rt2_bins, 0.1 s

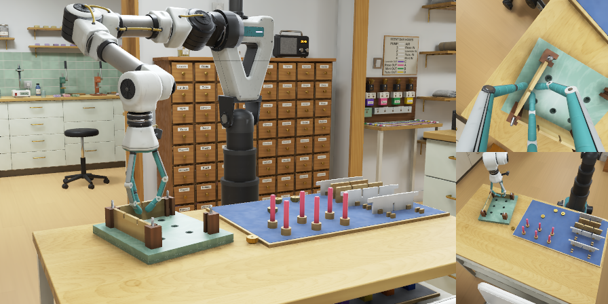R 364 -585 814, -5 2 -100, 100 3 -5, 16, tips 0 -18 200, 12 6 198, -11 7 199. Base. Camera 1464 -1134 1145, -80 58 -16, 59 81 0

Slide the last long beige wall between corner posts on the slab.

0 129 131 140 128 128 128 215 128 128 128 128 128 128 128 128 128 128 128 128
